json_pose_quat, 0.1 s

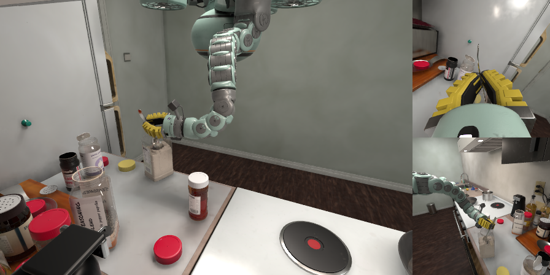R 386 -424 213, -52 -85 0, -73 45 51, 1. Camera 1078 -460 450, -87 30 -39, 32 95 2
{"arm": {"position": [0.386, -0.424, 0.213], "rotation": [0.687, 0.495, -0.503, 0.172], "gripper": 0.001}}

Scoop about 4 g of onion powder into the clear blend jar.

{"arm": {"position": [0.392, -0.427, 0.213], "rotation": [0.690, 0.541, -0.464, 0.124], "gripper": 0.000}}
